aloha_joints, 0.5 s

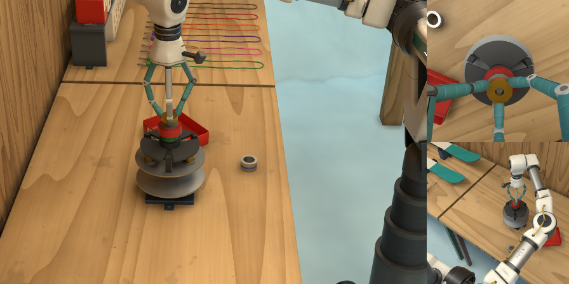R joints 103 16 -91 57 -82 98 -165, 644 -18 219, 0 0 -100, 89 46 0, 29, tips 0 -19 198, 21 10 199, -16 12 198. Torso joints 359. Camera 689 1416 1082, -9 -83 -55, -100 9 2
[1.803, 0.275, -1.590, 1.004, -1.432, 1.703, -2.884, 0.16, 0.000, -0.019, 0.198, 0.021, 0.010, 0.199, -0.016, 0.012, 0.198, 0.359]

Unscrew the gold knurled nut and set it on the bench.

[1.803, 0.276, -1.591, 1.006, -1.432, 1.701, -2.883, 0.23, 0.000, 0.014, 0.184, -0.029, -0.014, 0.172, 0.030, -0.010, 0.173, 0.359]
